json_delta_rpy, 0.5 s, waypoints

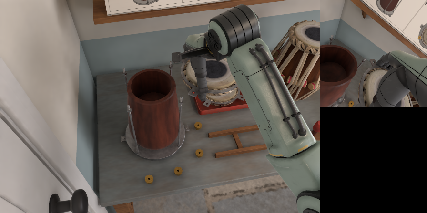R 529 260 293, 0 1 -100, 99 16 0, 115, tips 19 -21 143, 27 123 146, 5 134 144, -16 139 136. Base. Camera 32 329 795, 61 4 -79, 2 -100 -3

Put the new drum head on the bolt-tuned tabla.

{"arm": {"position": {"x": -10.3, "y": 118.9, "z": 9.6}, "rotation": {"roll": -0.2, "pitch": -0.4, "yaw": 0.5}, "thumb": {"thumb_x": -3.6, "thumb_y": 6.3, "thumb_z": 1.5}, "index": {"index_x": 2.3, "index_y": 0.3, "index_z": 1.0}, "middle": {"middle_x": -1.0, "middle_y": -6.3, "middle_z": 1.0}, "ring": {"ring_x": 0.0, "ring_y": -6.3, "ring_z": 3.1}}}
